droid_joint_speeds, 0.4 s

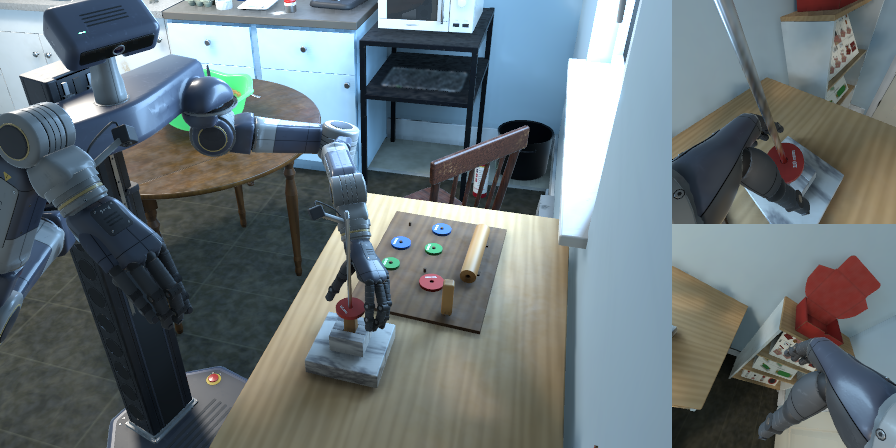R joints 53 100 -31 79 71 -115 18, 488 -340 426, 0 0 -100, 100 0 0, 96, tips 15 -12 123, 21 106 124, 4 106 125, -13 107 122, -28 104 102. L joints 40 76 -83 92 73 -53 44, 551 41 126, -12 -43 -90, -96 27 0, 96, tips 16 12 123, 21 -106 124, 4 -105 126, -13 -108 121, -29 -98 105. Torso joints 541. Base. Camera 1035 -707 933, -47 69 -56, 84 54 -4

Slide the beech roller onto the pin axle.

[0.00, 0.00, 0.00, 0.00, 0.00, 0.00, 0.00, 0.00, 0.000, 0.000, 0.000, 0.000, 0.000, 0.000, 0.000, 0.000, 0.000, 0.000, 0.000, 0.000, 0.000, 0.000, 0.000, 0.05, -0.01, 0.02, -0.02, 0.06, -0.01, -0.10, 0.13, 0.000, -0.036, 0.002, 0.001, 0.022, 0.003, 0.000, 0.026, 0.000, -0.002, 0.030, 0.001, 0.001, 0.018, 0.008, 0.000, 0.000, 0.000, 0.000]
